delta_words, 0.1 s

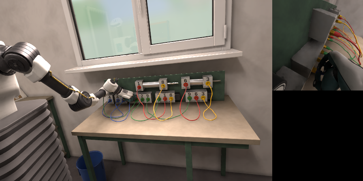R -100 439 1144, 12 94 33, 98 -5 -21, 0, tips 16 36 105, 19 58 108, 7 45 63, -10 43 55, -22 42 50. Base. Camera 478, -4 29 96, 99 14 0

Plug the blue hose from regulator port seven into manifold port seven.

R up 1 near 1 tipaway 0t500503499i500496499m500500500r500500500l500500500 B500500500
